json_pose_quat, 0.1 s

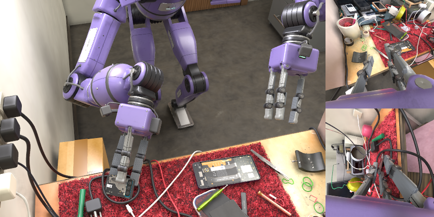R 790 -291 786, 77 -41 -50, -44 24 -87, 13. L 758 123 865, 71 -35 -61, -25 -94 25, 40. Camera 1203 -289 1475, -65 15 -75, 23 97 0
{"right": {"position": [0.790, -0.291, 0.786], "rotation": [0.259, -0.444, 0.743, -0.429], "gripper": 0.013}, "left": {"position": [0.758, 0.123, 0.865], "rotation": [0.167, 0.896, -0.064, 0.406], "gripper": 0.040}}

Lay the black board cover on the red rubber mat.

{"right": {"position": [0.791, -0.291, 0.788], "rotation": [0.254, -0.447, 0.747, -0.421]}, "left": {"position": [0.758, 0.123, 0.864], "rotation": [0.167, 0.897, -0.064, 0.405]}}
